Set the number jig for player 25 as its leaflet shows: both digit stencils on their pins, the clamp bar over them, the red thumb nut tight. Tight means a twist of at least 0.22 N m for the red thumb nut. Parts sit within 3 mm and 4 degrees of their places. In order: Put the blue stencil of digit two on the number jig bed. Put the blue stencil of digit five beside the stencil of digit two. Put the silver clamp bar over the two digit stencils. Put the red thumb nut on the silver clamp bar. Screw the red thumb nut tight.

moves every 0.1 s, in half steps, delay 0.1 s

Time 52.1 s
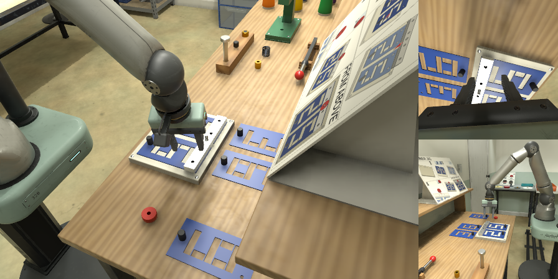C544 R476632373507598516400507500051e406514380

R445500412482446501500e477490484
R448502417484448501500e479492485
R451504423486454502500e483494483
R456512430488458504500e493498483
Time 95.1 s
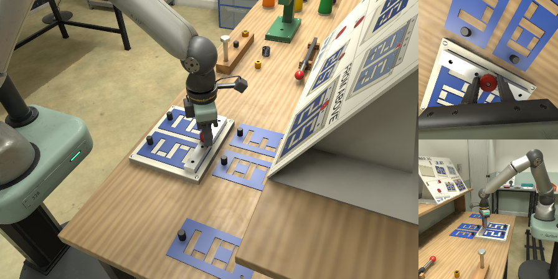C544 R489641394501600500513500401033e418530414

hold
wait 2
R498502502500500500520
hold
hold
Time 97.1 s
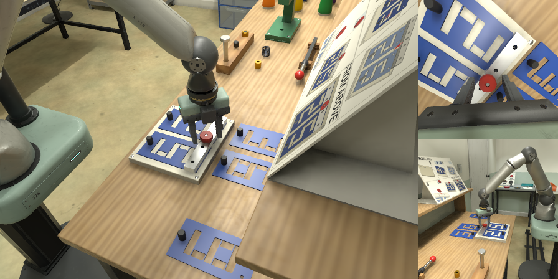C544 R489641394500600500588500548053e420524396

R500500500500392500500
R500500500500392500500
R500500500500392502500
R500500500500400502500
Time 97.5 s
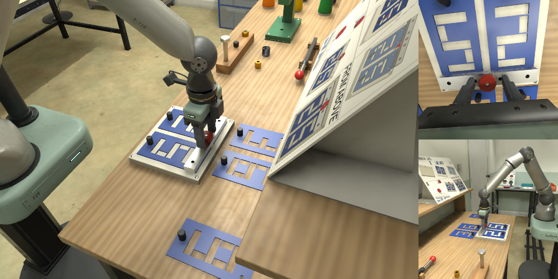C544 R489641394500600500524500597053e421524389

R500500500500414500500
R500500500500448500500
R500500500
hold
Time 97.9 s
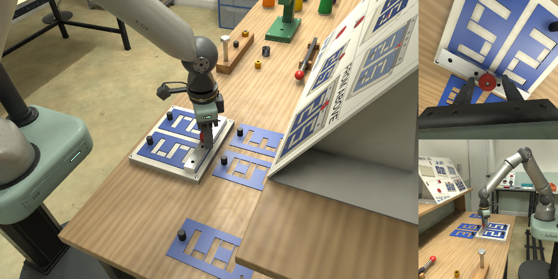C544 R489641394500600500482500598053e421524385

R500500500502500500460
R500500500502500500460
R500500500500502500460
R500500502500500500490
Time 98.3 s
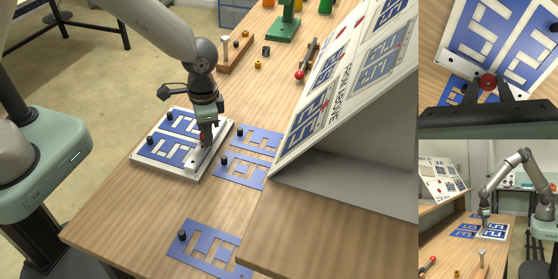C544 R489641394500600500482500598033e421524385

R500500502500506500490
R498500502500538500490
R498500502500574500500
R498500502500596500500
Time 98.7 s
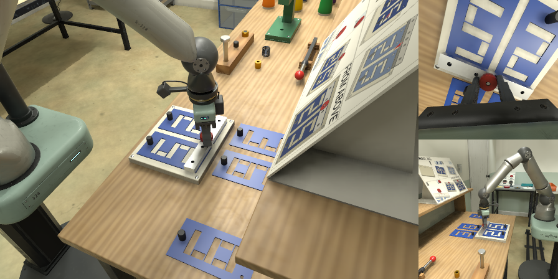C544 R489641394500600500510500599033e421524387

R500500502500606500500
R499500504500612500500
R499500504500612500500
R499500504500612500500e497504541
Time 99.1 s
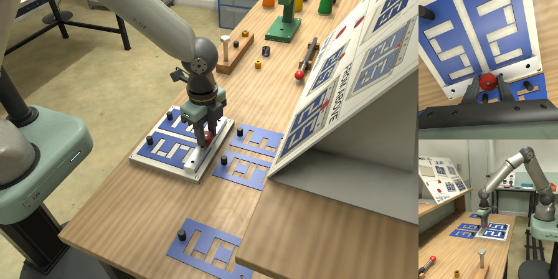C544 R489641394500600500572500570034e420524392

R500500502500612500500
R502500502500612500500
R502500500500614500500
R500500502500610500500
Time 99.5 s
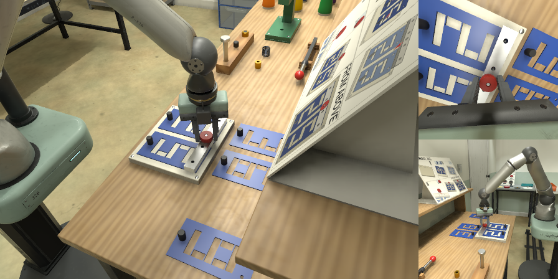C544 R489641394500600500600500492033e420525400

R500500500500610500500
R500500498500610500500
R498502498498606502500
R498502500500592500500
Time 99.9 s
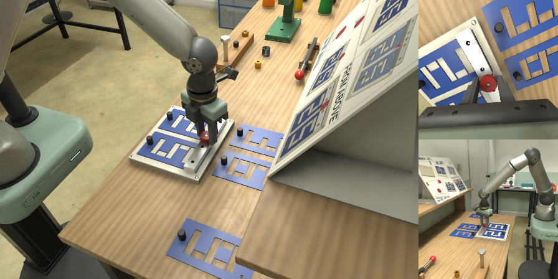C544 R489641394500600501562500422034e419527408

R498502500500574500500
R498500502500552502500
R498500502500538502500
R498500502500520500500
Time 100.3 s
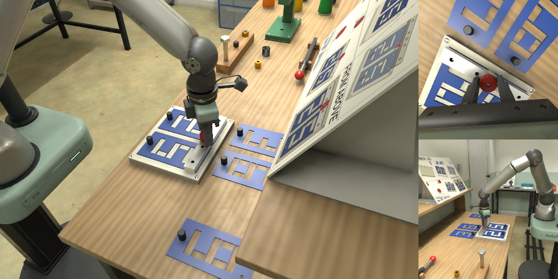C544 R489641394500600500515500401033e419530414

R498502502500506500500
hold
hold
R498502502500500500520
hold
